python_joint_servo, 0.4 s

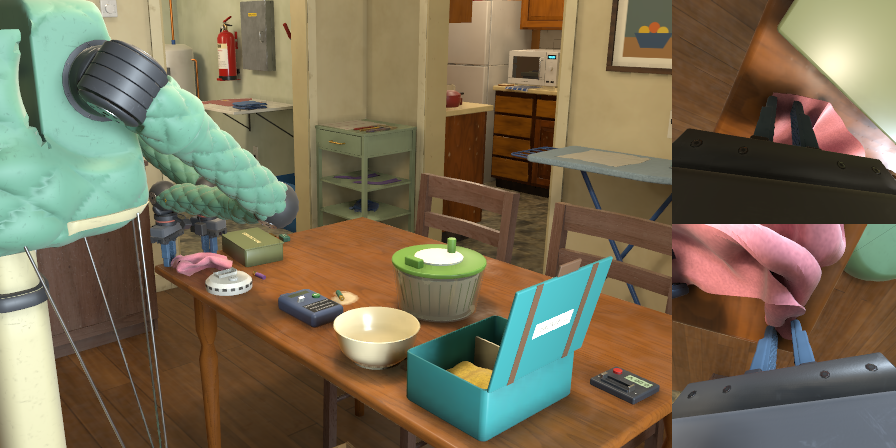R joints 52 -9 -99 87 -128 86 160, 430 380 14, 1 0 -100, -86 -51 -1, 19. L joints 73 62 -117 115 60 -58 -97, 554 351 13, 1 0 -100, 31 -95 0, 19. Torso joints 818. Base. Camera -450 -1499 720, 61 74 -28, 77 -64 -1
right.servo_j([0.916, -0.163, -1.736, 1.517, -2.229, 1.502, 2.797])
right.gripper.move(0.019)
left.servo_j([1.279, 1.077, -2.040, 2.015, 1.053, -1.004, -1.697])
left.gripper.move(0.019)
torso.move(0.818)
base.move(0.000, 0.000, 0.000)

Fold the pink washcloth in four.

right.servo_j([0.915, -0.160, -1.735, 1.510, -2.229, 1.495, 2.789])
right.gripper.move(0.011)
left.servo_j([1.275, 1.066, -2.038, 2.010, 1.053, -1.004, -1.690])
left.gripper.move(0.011)
